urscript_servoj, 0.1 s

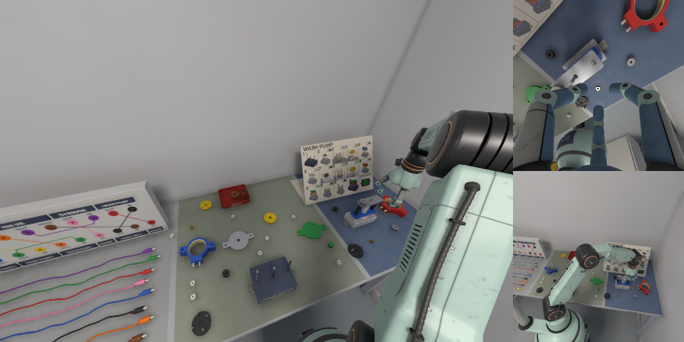R joints 56 31 83 7 62 100, 313 -457 186, -1 1 -100, -93 -37 0, 38, tips 0 -27 146, 23 13 146, -23 13 147. Torso joints 289. Base. Camera 52 182 700, 73 -24 -64, -32 -95 0
servoj([0.9698, 0.5446, 1.4550, 0.1151, 1.0883, 1.7437])
rq_move(187)
set_thumb([0.000, -0.027, 0.146])
set_index([0.023, 0.013, 0.146])
set_middle([-0.023, 0.013, 0.147])
set_torso([0.289])
set_base([0.000, 0.000, 0.0000])

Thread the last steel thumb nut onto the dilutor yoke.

servoj([1.0233, 0.6132, 1.4217, 0.1219, 1.0520, 1.2072])
